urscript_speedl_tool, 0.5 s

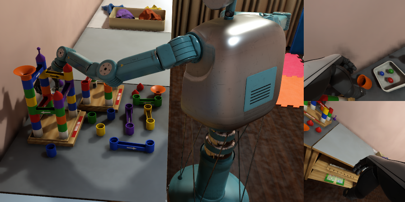R 324 764 1670, 0 100 0, -90 0 44, 57, tips 15 11 124, 21 82 126, 4 83 126. L -467 841 1284, -1 100 0, 98 0 19, 57, tips 15 -11 124, 21 -83 125, 4 -83 125. Base. Camera 1663, 2 57 82, 100 -4 0

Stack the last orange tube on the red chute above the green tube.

speedl(in_tool([0.000, 0.000, 0.000, 0.00, 0.00, 0.00]), a=5) # right
rq_move(103) # right
set_thumb([0.000, 0.000, 0.000]) # right
set_index([0.000, 0.000, 0.000]) # right
set_middle([0.000, 0.000, 0.000]) # right
speedl(in_tool([0.001, -0.004, 0.056, -0.02, -0.01, -0.02]), a=5) # left
rq_move(134) # left
set_thumb([0.000, -0.012, 0.000]) # left
set_index([0.000, 0.010, 0.000]) # left
set_middle([0.000, 0.010, 0.000]) # left
set_base([0.000, 0.000, 0.000])
